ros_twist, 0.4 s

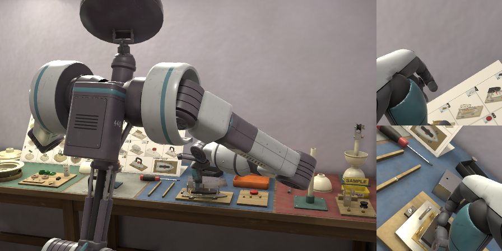R 629 -53 36, -2 0 -100, 93 36 -2, 0, tips 24 46 133, 28 70 135, 9 55 89. L 845 300 343, 36 5 -93, -93 -10 -36, 39, tips 22 -17 145, 22 -99 147, 9 -54 92. Base. Camera -988 -625 677, 92 35 -20, 36 -93 0

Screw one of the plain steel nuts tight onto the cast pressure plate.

right_twist: {linear: {x: -0.005, y: -0.002, z: 0.002}, angular: {x: -0.01, y: -0.02, z: -1.32}}
right_gripper: {position: 0.000}
right_thumb: {thumb_x: -0.002, thumb_y: -0.015, thumb_z: 0.006}
right_index: {index_x: -0.002, index_y: 0.017, index_z: 0.008}
right_middle: {middle_x: 0.000, middle_y: 0.000, middle_z: 0.003}
left_twist: {linear: {x: 0.000, y: 0.000, z: 0.000}, angular: {x: 0.00, y: 0.00, z: 0.00}}
left_gripper: {position: 0.039}
left_thumb: {thumb_x: 0.000, thumb_y: 0.000, thumb_z: 0.000}
left_index: {index_x: 0.000, index_y: 0.000, index_z: 0.000}
left_middle: {middle_x: 0.000, middle_y: 0.000, middle_z: 0.000}
cmd_vel: {linear: {x: 0.000, y: 0.000}, angular: {z: 0.000}}
